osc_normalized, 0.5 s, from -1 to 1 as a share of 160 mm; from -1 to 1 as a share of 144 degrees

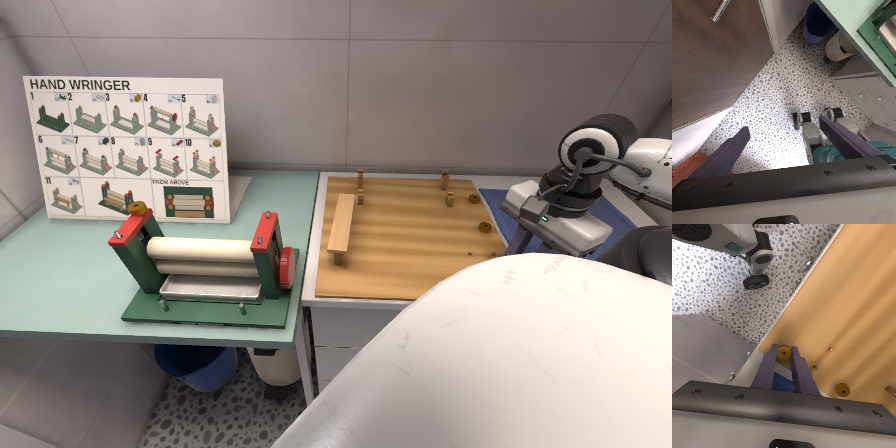R 120 -522 904, 0 0 -100, 92 -39 0, 24. L 335 286 1177, 0 0 -100, 0 -100 0, 128. Base. Head -48 42. Camera 126 -62 1336, 50 -55 -67, -74 -67 0

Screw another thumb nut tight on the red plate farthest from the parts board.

[0.186, 0.182, 0.236, -0.001, -0.002, 0.065, 0.81, 0.000, 0.000, 0.000, 0.000, 0.000, 0.000, -1.00, 0.000, 0.000, 0.000, 0.000, 0.000]
